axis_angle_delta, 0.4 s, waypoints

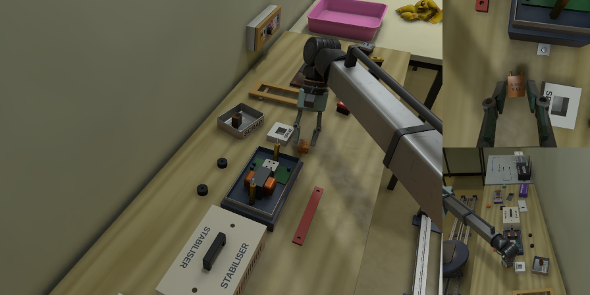R 633 -623 33, -7 39 -92, 99 17 0, 33. Camera 488 101 639, 37 -65 -67, -88 -47 -3

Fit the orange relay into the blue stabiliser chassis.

position: 0.0 0.0 -1.2; rotation: -0.19 -0.06 0.98 0.3
